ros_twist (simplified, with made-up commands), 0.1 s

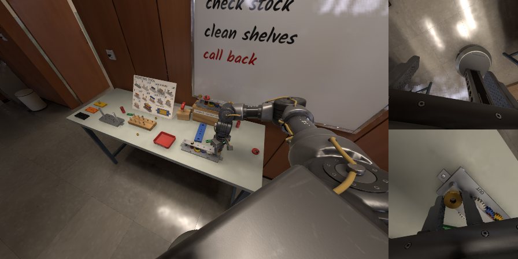R 463 -389 78, 0 0 -100, -11 99 0, 30. L 466 430 474, 0 0 -100, 0 -100 0, 110. Base. Head -28 46. Camera 121 -37 747, 61 -33 -72, -47 -88 0

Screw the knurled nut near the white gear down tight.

right_twist: {linear: {x: 0.004, y: -0.001, z: 0.001}, angular: {x: 0.00, y: 0.00, z: -0.35}}
right_gripper: {position: 0.019}
left_twist: {linear: {x: 0.000, y: 0.000, z: 0.000}, angular: {x: 0.00, y: 0.00, z: 0.00}}
left_gripper: {position: 0.110}
cmd_vel: {linear: {x: 0.000, y: 0.000}, angular: {z: 0.00}}
head: {pan: 0.00, tilt: 0.00}
